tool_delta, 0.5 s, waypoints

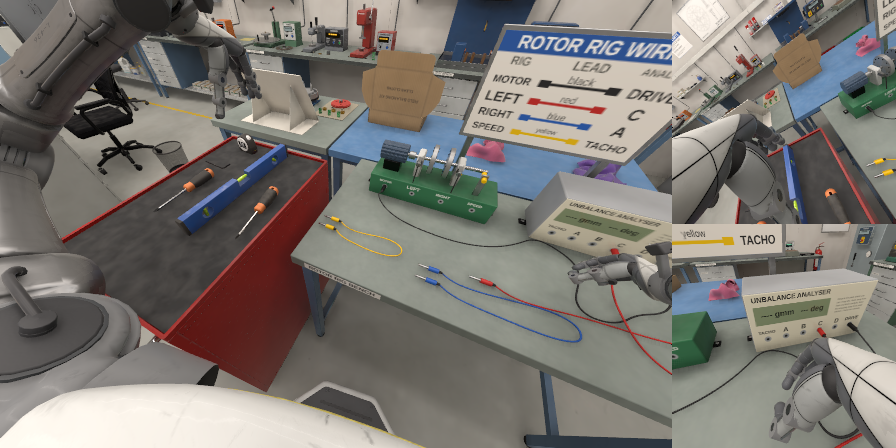R 578 483 283, -40 83 38, 83 15 54, 9, tips 17 32 122, 18 69 124, 7 47 80, -11 43 71. L -205 177 515, 0 100 0, -28 0 -96, 104, tips 9 10 133, 25 -112 135, 6 -113 135, -11 -113 131. Base. Camera 566, 0 74 67, 100 0 0

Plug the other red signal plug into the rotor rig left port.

R534390576522490434501t499500500i500501499m500500500r500500500 L500500500 B500500500
